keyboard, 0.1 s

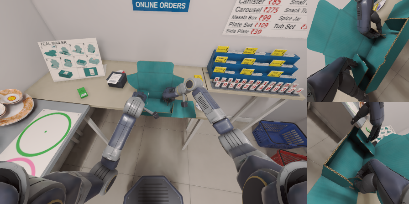R 98 574 483, 6 97 23, -97 0 23, 0, tips 13 39 123, 17 52 122, 2 50 124, -12 51 120, -28 53 109. L -88 529 419, -31 91 26, -35 15 -93, 95, tips 15 8 124, 21 -102 125, 4 -102 126, -12 -102 122, -28 -101 104. Base. Head 0 50. Camera 1470, 0 77 64, 100 0 0

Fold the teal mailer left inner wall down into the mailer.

L> f2 w1 i3 q1 x7 thumb 0 -4 0 index 0 2 -1 middle 0 3 -1 ring 0 4 0 little 0 3 2
